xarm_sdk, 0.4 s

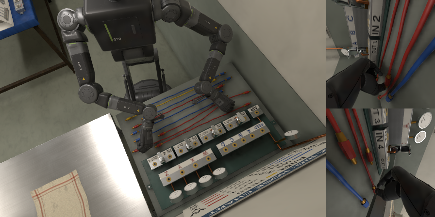R 543 -26 29, 23 -68 -69, 95 32 0, 0, tips 15 37 124, 16 55 126, 6 44 74, -10 40 66, -21 39 60. L 363 505 12, -23 68 -69, -95 -32 -1, 11, tips 14 -28 125, 15 -65 125, 6 -43 74, -10 -40 66, -21 -39 59. Base. Camera 759 140 1076, -38 -1 -93, 13 99 -7
right.set_servo_cartesian([543.1, -26.2, 29.1, 179.7, 46.1, 108.6])
right.set_gripper_position(0)
right.move_thumb(15.3, 36.7, 124.4)
right.move_index(16.4, 54.5, 126.0)
right.move_middle(6.4, 43.7, 74.1)
right.move_ring(-10.0, 40.1, 66.4)
right.move_little(-21.4, 39.0, 60.0)
left.set_servo_cartesian([363.0, 504.8, 12.0, -179.4, 46.1, -70.9])
left.set_gripper_position(99)
left.move_thumb(13.7, -28.2, 124.7)
left.move_index(14.9, -65.4, 125.4)
left.move_middle(6.3, -43.3, 74.2)
left.move_ring(-10.2, -39.9, 65.7)
left.move_little(-21.3, -38.7, 59.5)
base.move(0.0, 0.0, 0.0)

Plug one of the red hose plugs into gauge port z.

right.set_servo_cartesian([549.1, -43.0, 18.3, 179.7, 46.2, 108.6])
right.move_thumb(15.8, 47.1, 122.6)
right.move_index(17.8, 44.6, 123.3)
right.move_middle(6.2, 43.7, 73.8)
right.move_ring(-10.0, 40.5, 66.1)
right.move_little(-21.1, 39.4, 59.8)
left.set_servo_cartesian([361.5, 503.9, 7.8, -180.1, 45.9, -71.4])
left.set_gripper_position(55)
left.move_thumb(18.3, -30.2, 124.1)
left.move_index(15.8, -60.8, 124.4)
left.move_middle(6.2, -43.3, 73.9)
left.move_ring(-10.4, -40.0, 65.2)
left.move_little(-20.8, -38.8, 58.9)
base.move(0.0, 0.1, 0.0)
